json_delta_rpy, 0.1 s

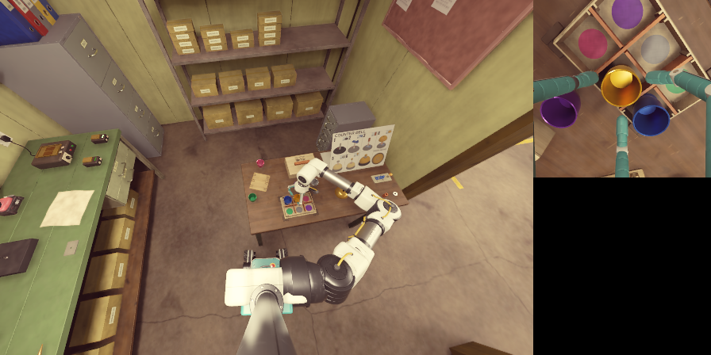R 465 -216 889, 0 0 -100, -48 88 0, 64, tips 0 -39 199, 33 19 199, -33 19 200. Base. Camera 47 -12 1940, 47 -1 -88, -3 -100 0

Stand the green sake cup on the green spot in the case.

{"arm": {"position": {"x": 1.2, "y": 17.7, "z": 7.1}, "rotation": {"roll": 0.0, "pitch": 0.0, "yaw": -0.3}, "grip": 0.39}}
